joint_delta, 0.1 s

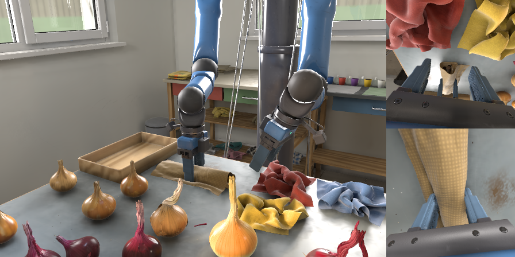R joints -28 29 62 0 -91 -67, 543 33 15, 0 0 -100, -100 -10 0, 48. L joints 15 16 93 27 -112 -96, 520 241 97, 3 -42 -91, 100 0 3, 70. Torso joints 656. Base. Camera 1262 589 452, -75 -58 -31, -60 80 -3

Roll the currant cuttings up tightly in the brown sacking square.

R499497505500498501497 B500500500
